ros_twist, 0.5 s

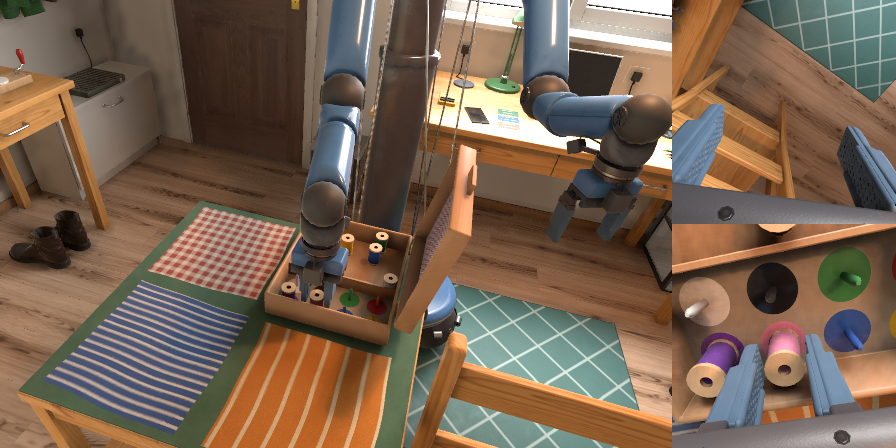R 597 -334 825, 0 0 -100, 40 92 0, 36. L 622 141 995, 0 0 -100, 0 100 0, 94. Base. Camera 1171 -422 1465, -77 15 -62, 13 99 8

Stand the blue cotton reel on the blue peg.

right_twist: {linear: {x: -0.025, y: 0.029, z: 0.082}, angular: {x: 0.00, y: 0.00, z: 0.00}}
right_gripper: {position: 0.036}
left_twist: {linear: {x: 0.000, y: 0.000, z: 0.000}, angular: {x: 0.00, y: 0.00, z: 0.00}}
left_gripper: {position: 0.094}
cmd_vel: {linear: {x: 0.000, y: 0.000}, angular: {z: 0.000}}
